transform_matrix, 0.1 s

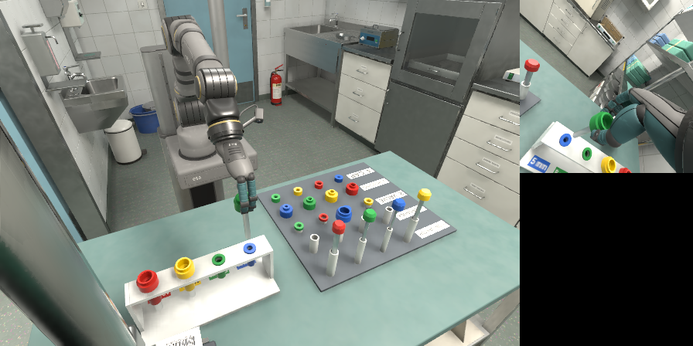R 593 -16 251, 6 0 -100, 99 -13 6, 29, tips 13 18 104, 18 59 105, 3 60 105. Base. Camera 972 -144 595, -75 32 -58, 41 91 -3
matrix: 0.129 0.990 0.058 0.593 0.992 -0.129 0.000 -0.016 0.008 0.058 -0.998 0.251; gripper: 0.029; thumb: 0.013 0.018 0.104; index: 0.018 0.059 0.105; middle: 0.003 0.060 0.105
base: 0.000 0.000 0.000

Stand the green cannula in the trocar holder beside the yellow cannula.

matrix: 0.241 0.969 0.060 0.590 0.971 -0.240 -0.015 -0.073 0.000 0.061 -0.998 0.236; gripper: 0.014; thumb: 0.014 0.037 0.099; index: 0.017 0.048 0.102; middle: 0.003 0.053 0.103
